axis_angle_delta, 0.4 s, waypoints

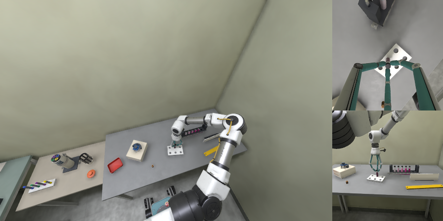R 450 -270 85, 0 0 -100, -99 11 0, 15, tips 0 -12 200, 13 7 199, -12 7 200. Base. Camera 67 -37 1061, 62 -23 -75, -36 -93 0

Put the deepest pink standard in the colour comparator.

position: 0.0 -0.2 1.7; gripper: 0.0; thumb: 0.0 1.5 -0.6; index: -1.9 -1.1 -0.7; middle: 1.9 -1.1 -0.8
base: 0.0 0.0 0.0
